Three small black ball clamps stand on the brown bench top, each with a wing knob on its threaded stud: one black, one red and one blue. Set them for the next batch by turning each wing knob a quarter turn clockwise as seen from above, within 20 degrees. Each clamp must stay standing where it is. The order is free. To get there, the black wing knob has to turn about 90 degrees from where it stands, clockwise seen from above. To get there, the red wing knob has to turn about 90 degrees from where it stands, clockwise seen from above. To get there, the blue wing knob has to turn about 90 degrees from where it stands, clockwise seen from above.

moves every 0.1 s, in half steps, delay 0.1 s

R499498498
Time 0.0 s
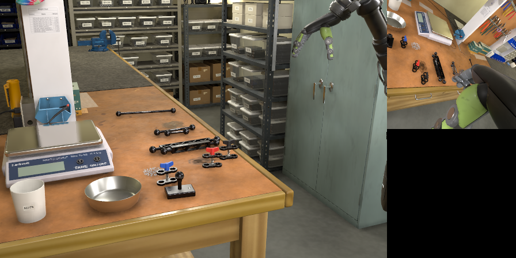C519 R589546549500600500410500543083t516498613i525600610m507602614r489602610l471598591e657562547

Rt506503501i500503499m500501500
Rt532522500i501508497m500508498r500503499
Rt551547488i502521488m499521491r498513494l497504498
Rt547568470i503526481m499527486r496521487l494508495
Rt516575458i503523481m498526484r494526481l490513489
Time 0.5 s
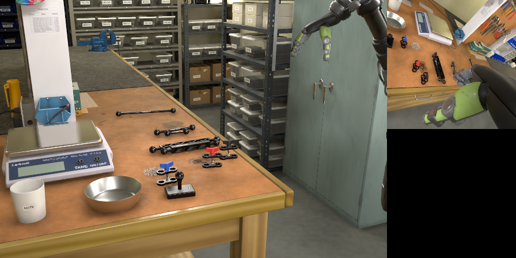C519 R589546550500600500410500543074t556524611i526613604m506615610r488608607l469599590e657562547

Rt491557465r495519484l490513487
Ri501505495m499509493l494506493
Rt488511494r499503496
Rt493500504i501495505m500478513r500493506l499500499
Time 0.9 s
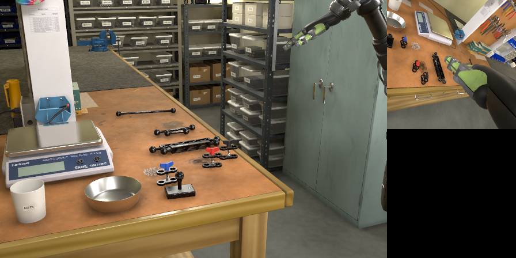C519 R589546550500600500410500543026t560590571i528628591m505637596r482630591l460610580e657562547

Rt491491511i502485512m500432511r502453517l501480511
Rt485485515i502484512m501413479r505420496l509447506
Rt480484512i501482511m501433456r505424464l513434481
Rt484488507r505457451l511453462
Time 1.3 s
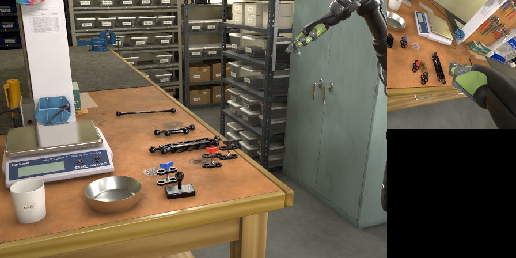C519 R589546550500600500410500543000t551584580i530617601m505575608r484587607l463589593e657562547

Rt490493502i500492504r502489466l506481467
Rt496495502m500499494l503498485
Rt498498501m500500495r500500496l501500496
R492506500m500501496l501501497
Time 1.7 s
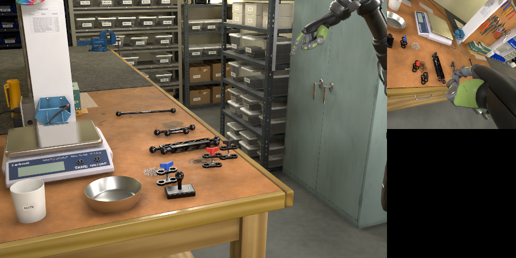C519 R589546550500600500410500543000t535572587i530605607m506546566r488544559l473542557e657562547

R482514503t499499501
R461532510t499500500
R439552519500498500500l500500499
R424568525500496500500e486520510
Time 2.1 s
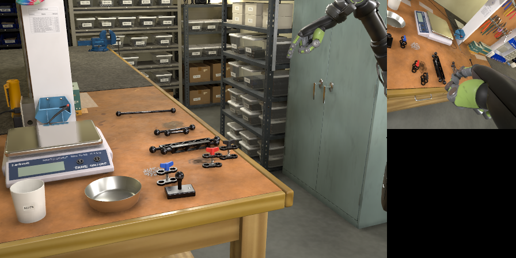C519 R585549551500600500410500543000t533571588i530604607m506547562r488544558l474542554e657563547

R419578528e484522510
R417586529501498502500
R420590528501498502500
R426594524501498502500
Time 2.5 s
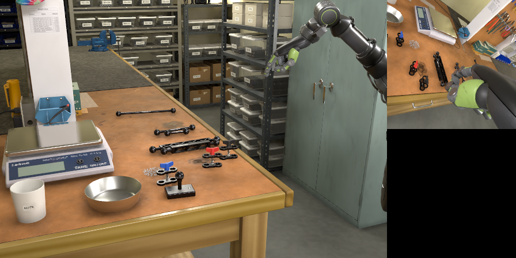C519 R569565557501600500409501541000t533571588i530604607m506547562r488544557l474542554e654567549

R430598523501498502500
R437602521501498502500
R447608518501498502500
R460604513502498501500
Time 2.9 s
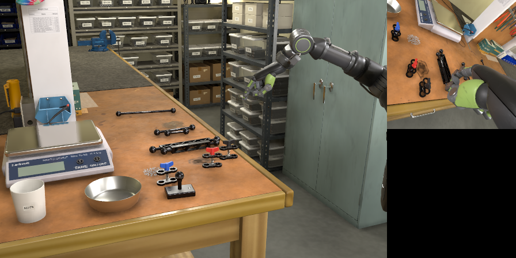C519 R554586563501600499408501540000t533571588i530604607m506547562r488544557l474542554e650569550

R475592507
R488568501
R496544499
R499522498
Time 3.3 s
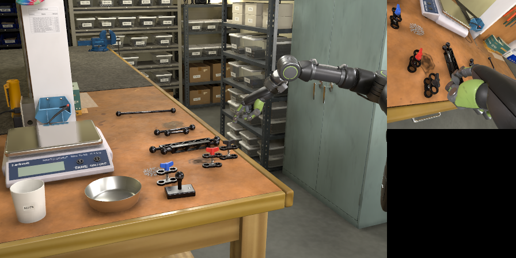C519 R548606565501600500408501539000t533571588i530604607m506547562r488544557l474542554e649573551

R499508498
hold
hold
hold
hold
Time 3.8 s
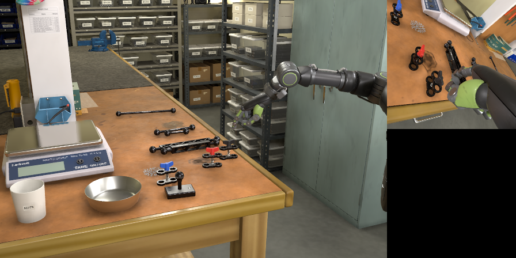C519 R548608565500600500408500539000t533571588i530604607m506547562r488544557l474542554e649573551

hold
R501496496
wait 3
R498508499
R498520499
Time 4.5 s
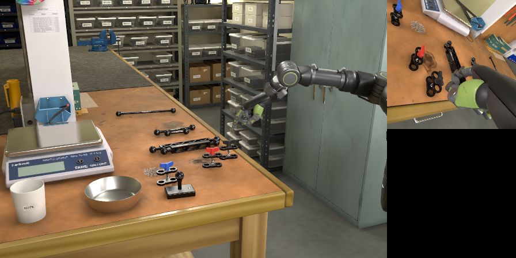C519 R548608565500600500408500539000t533571588i530604607m506547562r488544557l474542554e649573551

R498534499498500501500
R498540499
R498536499
R499528498
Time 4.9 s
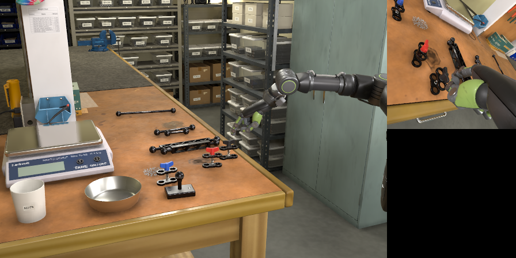C519 R547615565500600499408500539000t533571588i530604607m506547562r488544557l474542554e649574551

R501520498
R503516497i500501500
R503516497
R503518495i500498500
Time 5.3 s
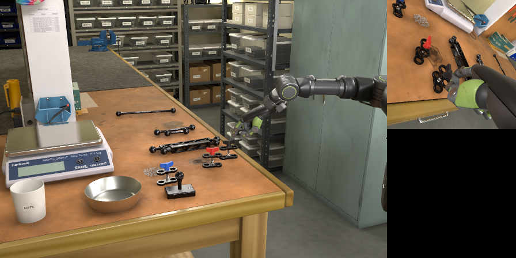C519 R548618565499600500408499539000t533571588i530607607m506547562r488544557l474542554e650575551

R500518492499508496500
R498516486498520494500
R496514476498536494500
R492514469498550492500i501496501
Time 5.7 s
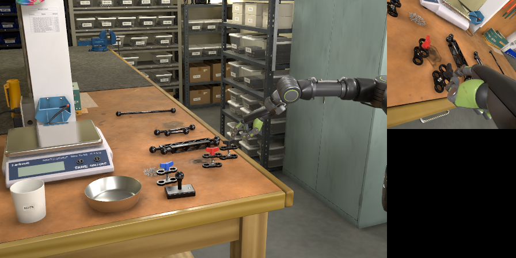C519 R548619563497600500412498548000t533571588i530609605m506547562r488544557l474542554e650575551

R486514464498556492500i501495502
R484512463498558494500e437472498
R480512466498558494500i501494503
R477512467497558495500i501493503
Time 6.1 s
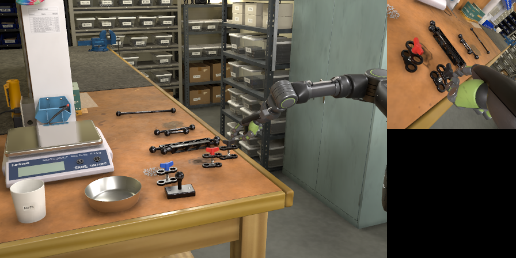C519 R545619556497600501438498579000t533571588i530609604m506547562r488544557l474542554e642571551

R473512470496558493500
R472514472496556493500i501493503
R468514475497558495500i502492504
R467514478497558495500
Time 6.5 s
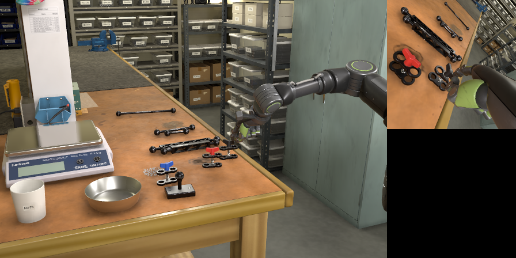C519 R540619551498600501476498597000t533571588i530608605m506547562r488544557l474542554e625564548

R464514483495558495500i502491504e412502459
R463514485495556495500i501489504e418514458
R462516490493556496500
R462516492493554498500i501489504
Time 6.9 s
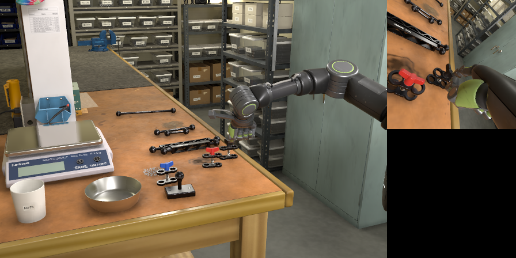C519 R533619549499600502518498598000t533571588i530607606m506547562r488544557l474542554e607562540

R467518494493544498500i501488504
R474516497493532498500e457514458
R485512500494516500500e477504475
R494510502i501487504
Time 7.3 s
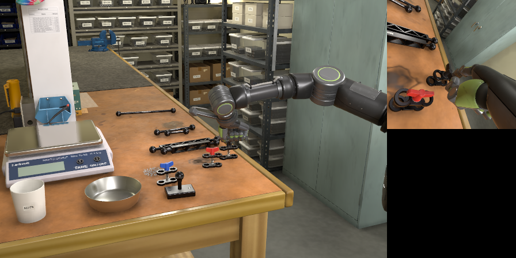C519 R528619548500600503547498588000t533571588i530607606m506547562r488544557l474542554e594565529

R499506502i501487504
R498502501i501487504
R498498499
R498492499
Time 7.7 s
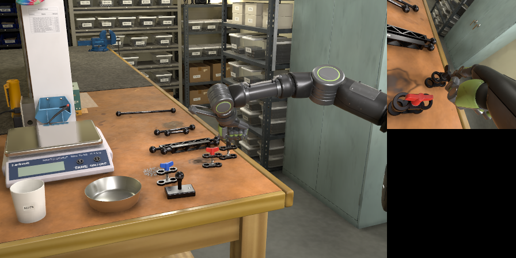C519 R528618549500600502547498588000t533571588i530601609m506547562r488544557l474542554e594564528

R498478499i501492502e500482494
R497466497i500495501e501476487
R497460497i500501500e499480488
R499466496i499507498e497486490
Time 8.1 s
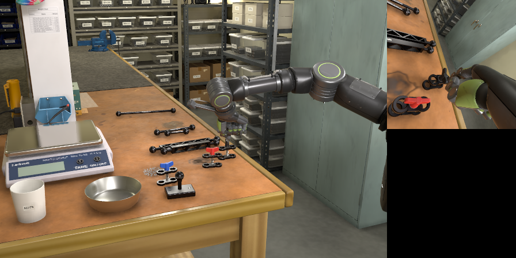C519 R527613549500600500547500588000t533571588i531592611m506547562r488544557l474542554e594561527

R499478496i499509498
Ri499507498
Ri500506498
hold
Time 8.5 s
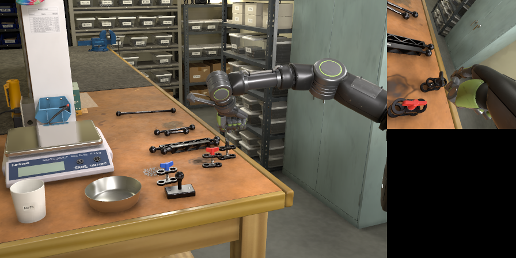C519 R527610549500600500547500589000t533571588i530601609m506547562r488544557l474542554e594559526

R501500498
R502510499
R502522499
R502532499
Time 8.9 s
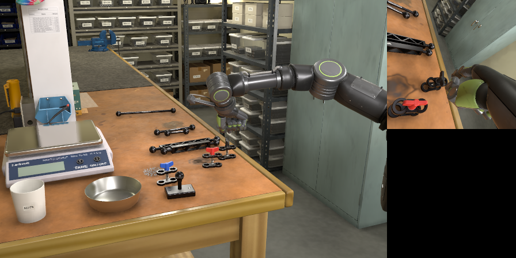C519 R527611550500600500546500589000t533571588i530604607m506547562r488544557l474542554e594560526

R502536499
R501530498
R501522496
R498516494
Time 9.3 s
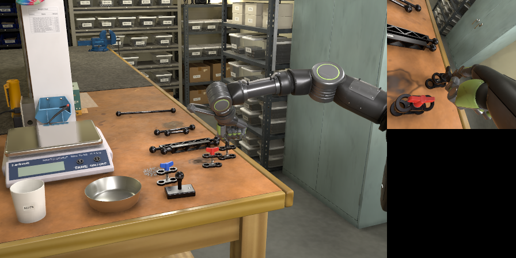C519 R527618550500600500547500588000t533571588i530604607m506547562r488544557l474542554e594562527

R500516494
R503514497500492500500
R510504499500480500500
R522496498500466500500
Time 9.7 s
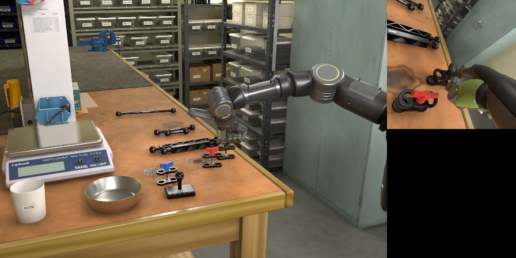C519 R528621550500600501541500591000t533571588i530604607m506547562r488544557l474542554e595561528

R530494496500456500500e558478544
R526496497500460500500
R519498501498472501500
R509496502500486500500
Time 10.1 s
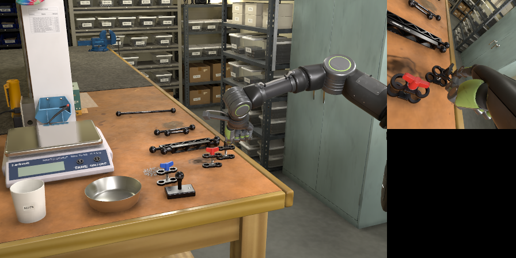C519 R533620549500600500517500599000t533571588i530604607m506547562r488544557l474542554e604558535

R502492501
R501488502
R502488501
R502486501
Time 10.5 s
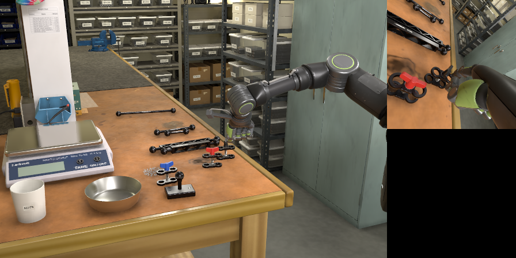C519 R533619550500600500513500599000t533571588i530604607m506547562r488544557l474542554e607557536

R502482499
R501472498
R499462498
R499460498
